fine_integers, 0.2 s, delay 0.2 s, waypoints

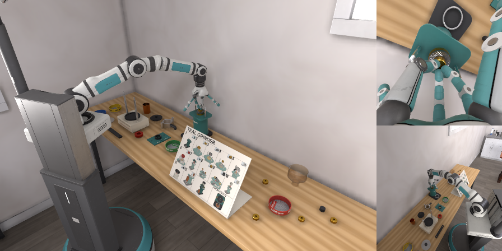R 631 -458 210, 0 0 -100, 81 58 0, 7, tips 0 -11 147, 113 -37 129, 7 9 147, -7 9 147, -113 -36 129. Base. Camera -813 -1011 983, 79 35 -51, 39 -92 -4
63095,-45824,20989,14382,27911,-22,663,0,-1107,14675,11313,-3662,12895,721,893,14686,-708,895,14688,-11271,-3646,12920,0,0,0

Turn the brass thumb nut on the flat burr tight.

63066,-45760,20312,17716,25909,51,613,0,-1193,14771,11308,-3657,12905,611,862,14663,-619,858,14646,-11318,-3695,12879,46,9,0
